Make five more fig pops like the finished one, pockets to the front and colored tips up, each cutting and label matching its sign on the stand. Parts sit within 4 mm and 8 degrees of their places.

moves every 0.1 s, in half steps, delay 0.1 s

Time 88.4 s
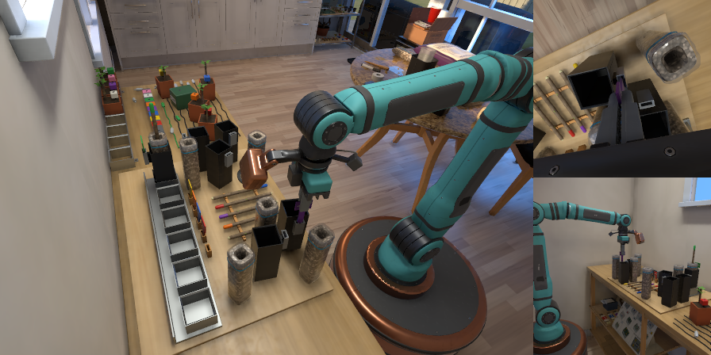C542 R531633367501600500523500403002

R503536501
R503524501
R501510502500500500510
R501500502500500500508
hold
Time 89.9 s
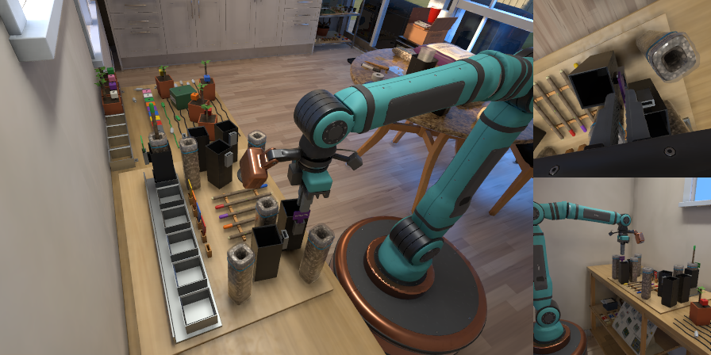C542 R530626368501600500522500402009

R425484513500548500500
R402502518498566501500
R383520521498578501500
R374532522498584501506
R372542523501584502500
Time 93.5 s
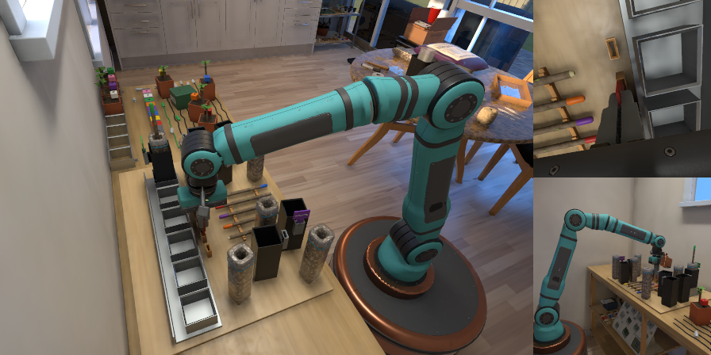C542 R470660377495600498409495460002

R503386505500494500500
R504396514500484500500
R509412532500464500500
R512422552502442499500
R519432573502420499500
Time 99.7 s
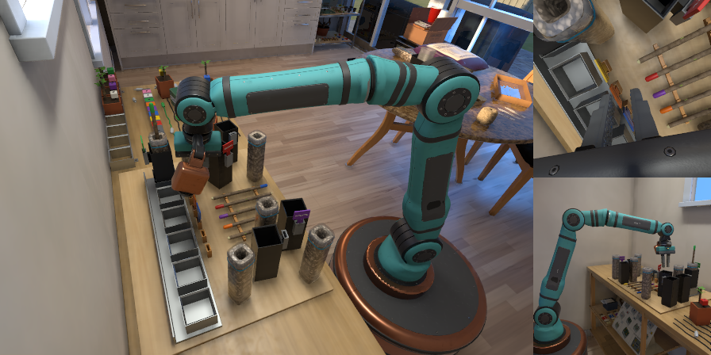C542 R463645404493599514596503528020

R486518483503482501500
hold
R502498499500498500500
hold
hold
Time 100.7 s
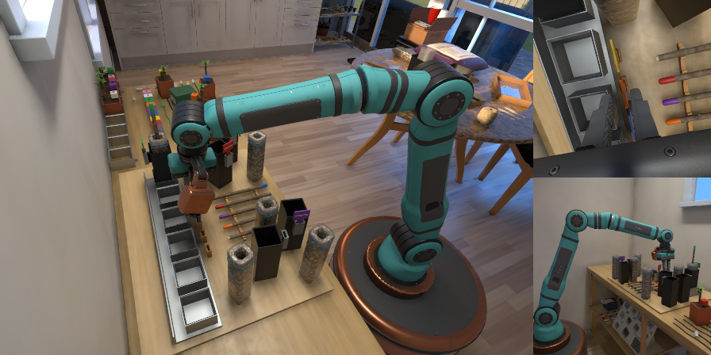C542 R460656401490598514591503541020

R502550499
R500528500
hold
hold
hold
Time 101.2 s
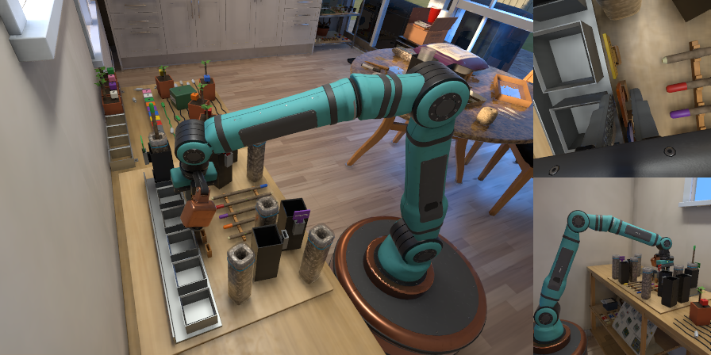C542 R460665400490598515591504541020

R501498502500500500480
hold
hold
hold
hold
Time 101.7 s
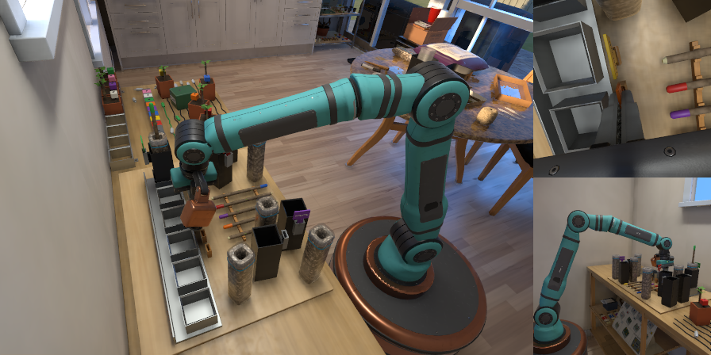C542 R460665400490598514591503541002

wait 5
R501476502
R501448502
R503410501
R504390499
R510388493
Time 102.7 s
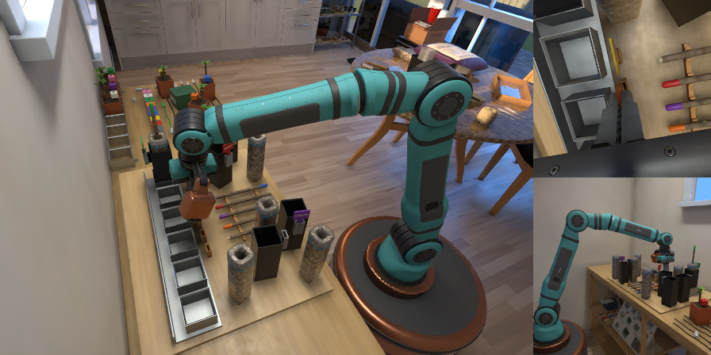C542 R460653400490598514591504542002

R520398487500502500500
R545406471502504499500
R567410456501506497500
R586414442501506497500
R593422435499506498500
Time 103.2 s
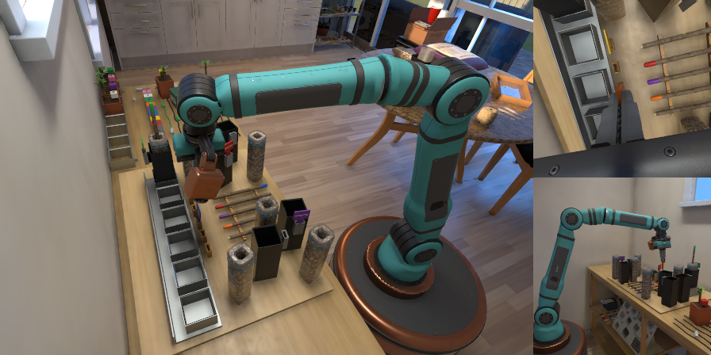C542 R470631394491598515592503539002

R597430432499508498500
R598434431499508498500
R603440431501508497500
R606444429501508497500
R608454427501508497500
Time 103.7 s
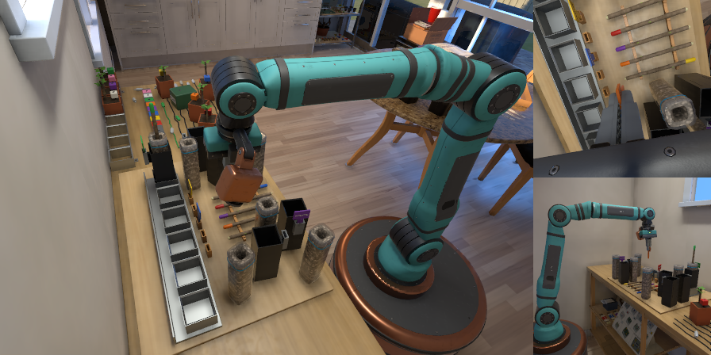C542 R492618378493598516594501534002

R608462425499508498500
R610476426499508498500
R605494427499508498500
R591518438499508498500
R571540451
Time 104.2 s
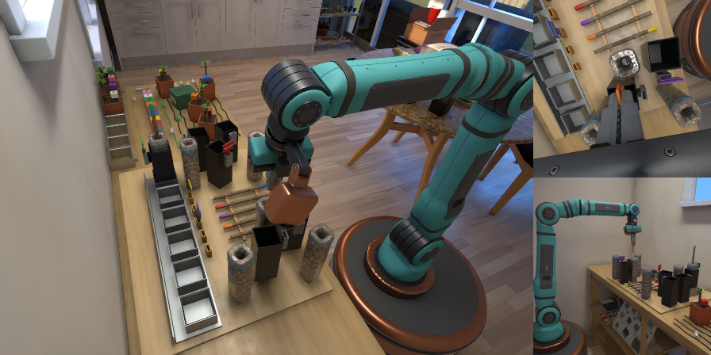C542 R515614362494598517596501528002

R545552471499504498500
R526552485
R511536495
hold
hold
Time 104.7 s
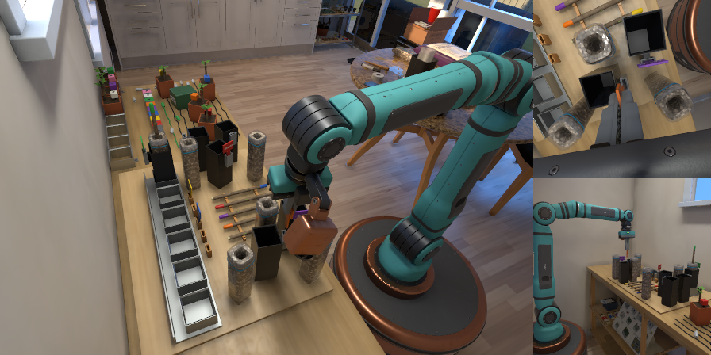C542 R521623358495598517597500526002

hold
R501512502
R501526502
R501538502
R501540502
R504542502
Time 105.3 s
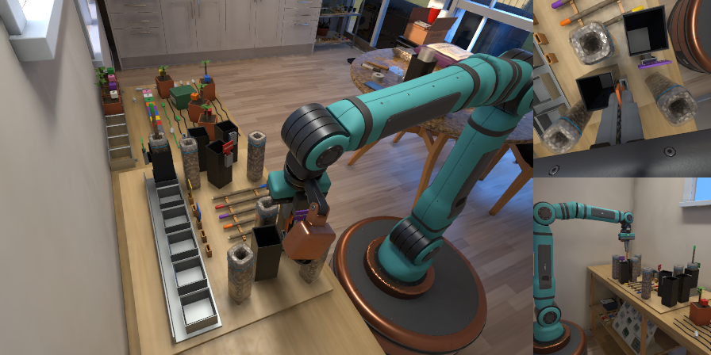C542 R521628358495598517597500526002

R503544501
R503540501
R501536502
R501522502
R502510503500500500510
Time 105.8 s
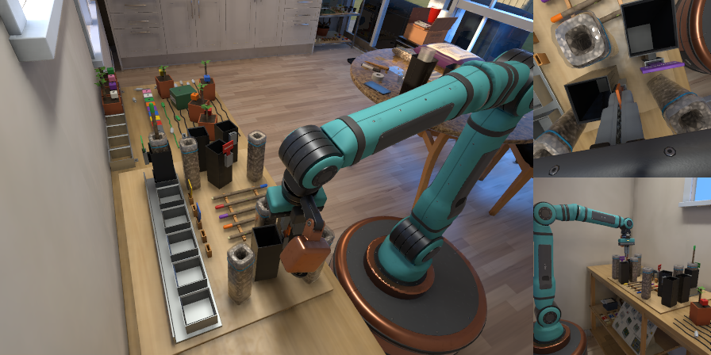C542 R521638358495598517597500526002

R503500501500500500508
hold
hold
R501496502
hold
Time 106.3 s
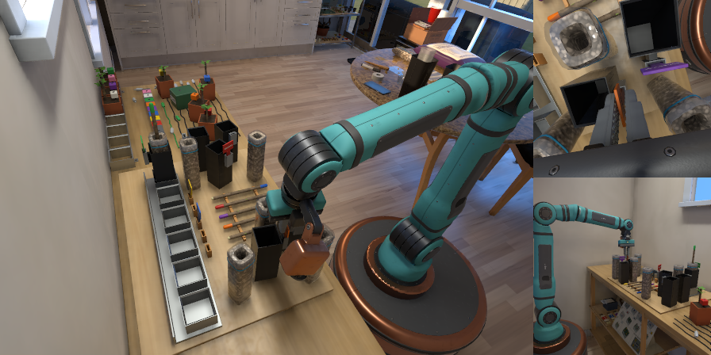C542 R522638358496598517597500526009

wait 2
R501476502
R501452502
R501428502
R498424504
R480440513497498499500
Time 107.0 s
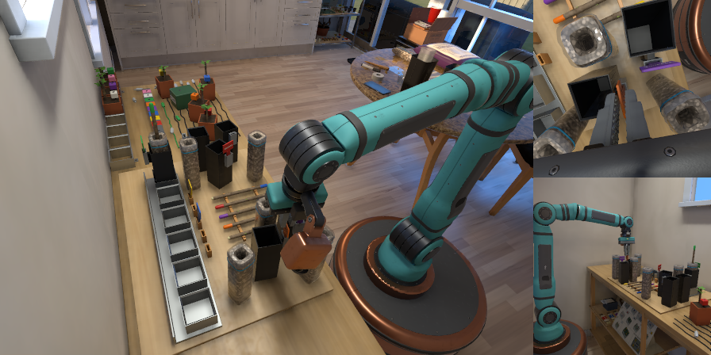C542 R521630358495598517597500526009

R455466527496496501506
R427494545493494500500
R407512556492492498500
R394522564490490499500
R388532566490490499500
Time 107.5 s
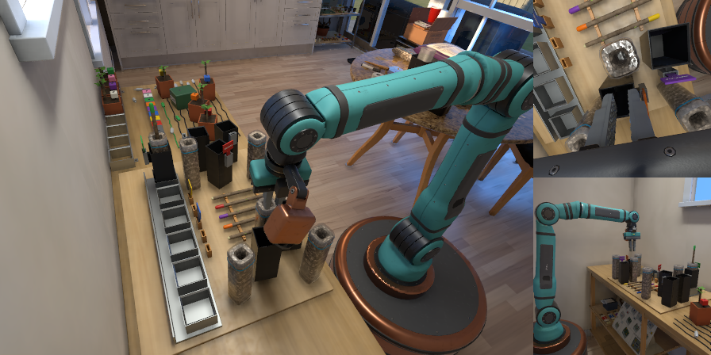C542 R508626366496599512595500530015

R389536565491490501500
R389540565491490501505
R393546563491490501500
R394552561490492499500
R399558558490492499500
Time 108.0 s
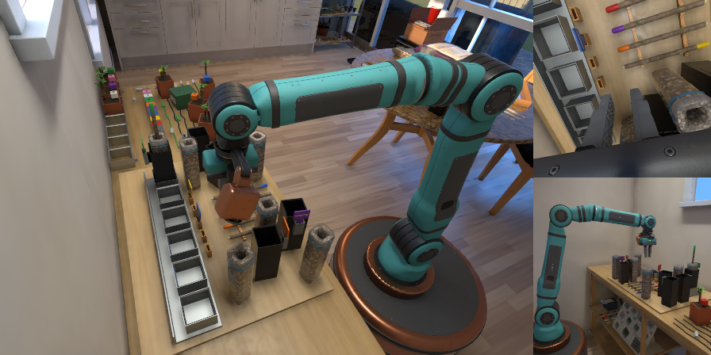C542 R483635379496600504593502537020

R409562554491492501500
R434560541
R460552526497496502500
R483532511
hold
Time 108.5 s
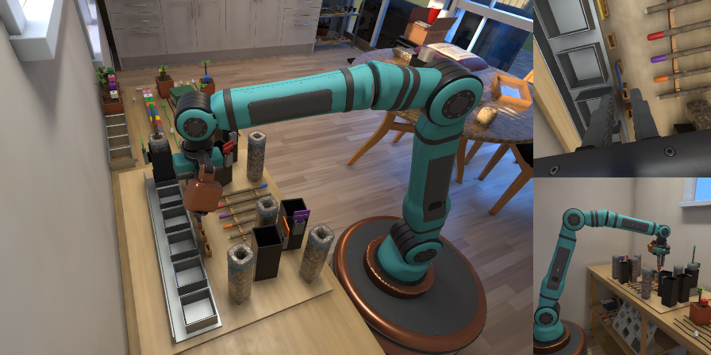C542 R466648388496600498591504541020

hold
hold
R500518500
R500538500500502500500
R498560501
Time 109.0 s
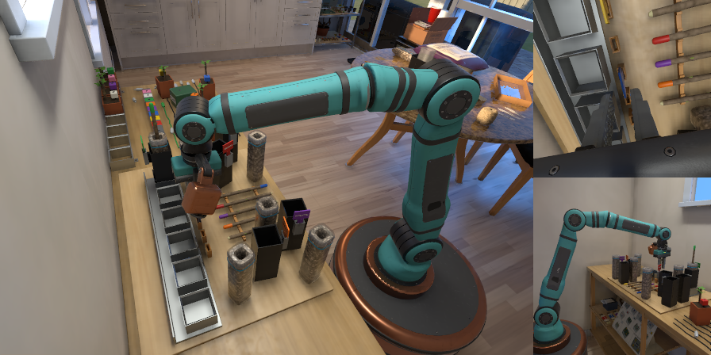C542 R466652389496600498591504541020

R498566501
R500560500
R502548499
R502528499
hold
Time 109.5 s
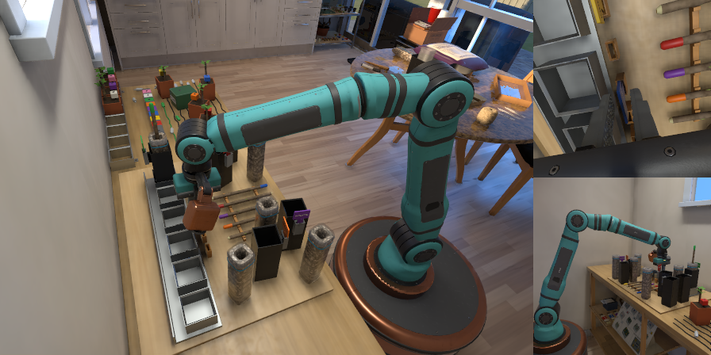C542 R465665389496600498591504540020

hold
hold
R501496502500500500480
hold
hold
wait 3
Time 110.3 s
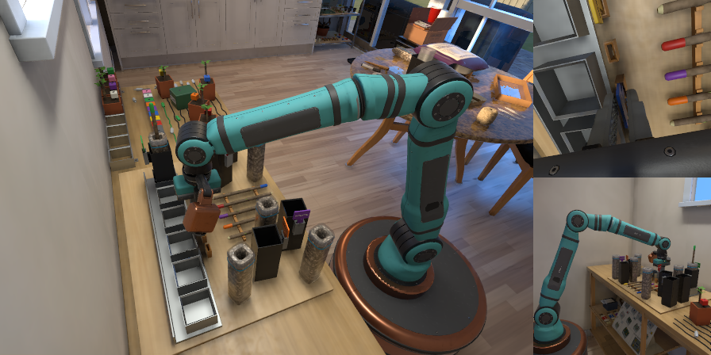C542 R465665389496600498591504540002

R503498501
hold
hold
hold
R503476501
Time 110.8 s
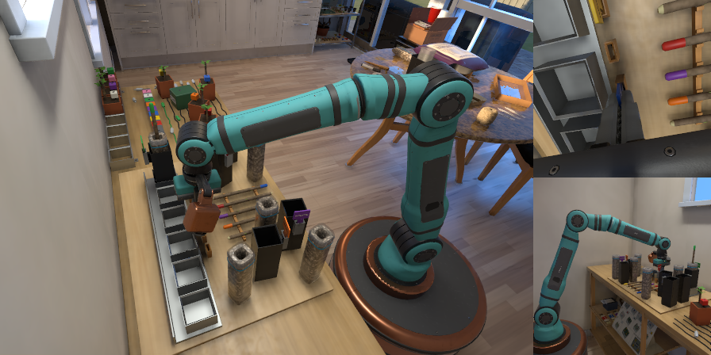C542 R465665389496600498591505541002

R503448501
R503410501
R501386502
R498370511
R494366523
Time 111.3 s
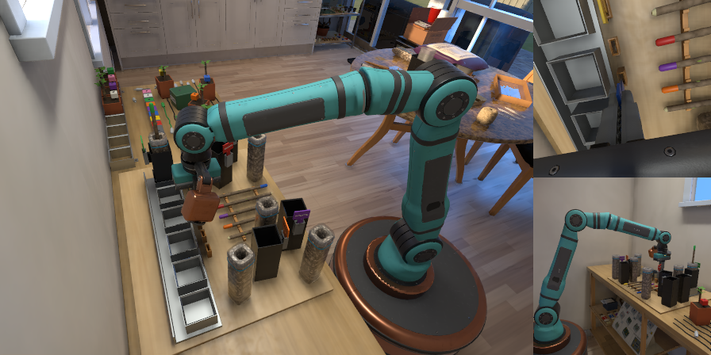C542 R465650389496600498591504540002

R488372544
R482382560501500497500
R476396580
R469408596
R467424610502500499500
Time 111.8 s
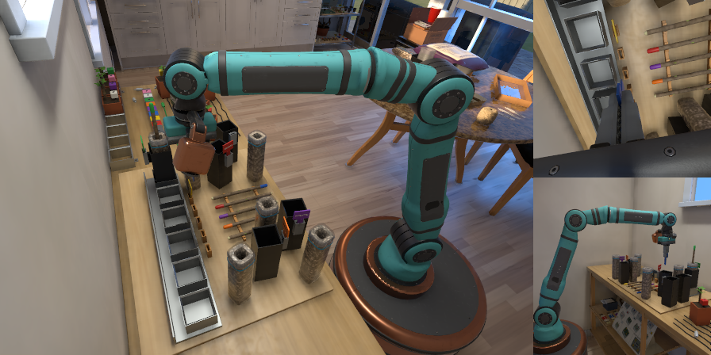C542 R462626398497600498591504541002

R464438617
R461456623503500498500
R461472628
R460490629503500498500
R461506628
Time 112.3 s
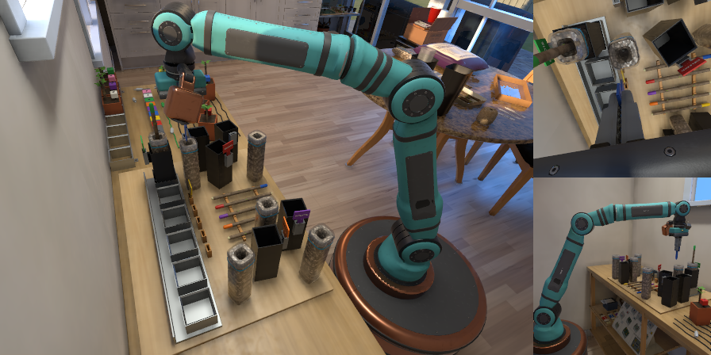C542 R452612427498600499591502541002

R464526614503500498500
R471544595
R481552562502500499500
R490550535
R497532514
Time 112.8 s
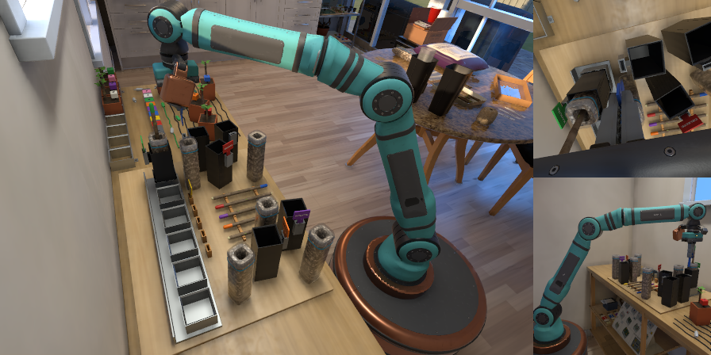C542 R445619448500600500591500541002

hold
hold
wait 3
R502498496
hold
hold
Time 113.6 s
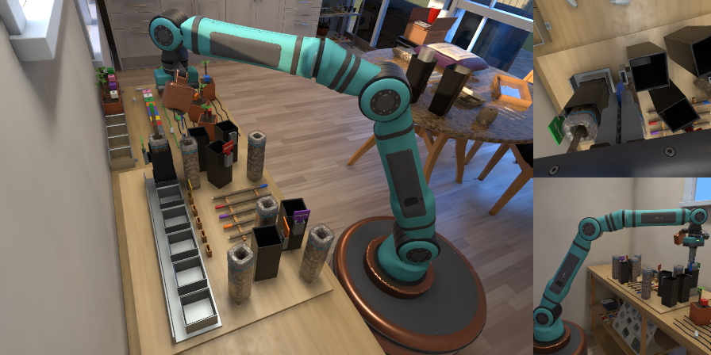C542 R444624449500600500591500541002

R502496496
hold
hold
R503510498
R506524498
R506538498
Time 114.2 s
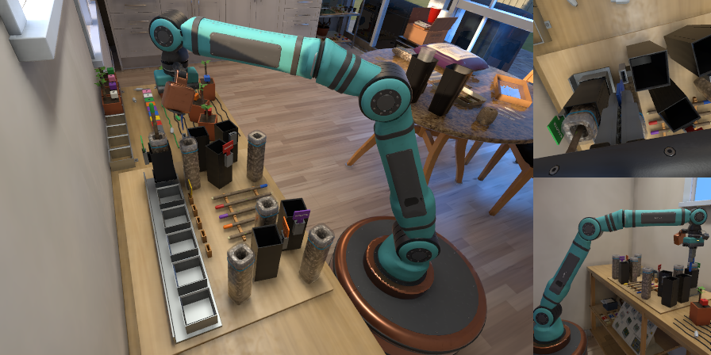C542 R445626449500600500591500541002

R505540497
R503542498
R502540499
R502540499
R502534499
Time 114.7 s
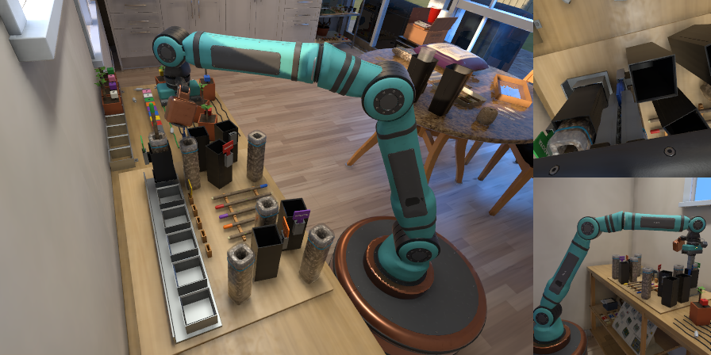C542 R445635449500600500591500541002

R503522498
R503508498500500500510
R503498498500500500508
hold
hold
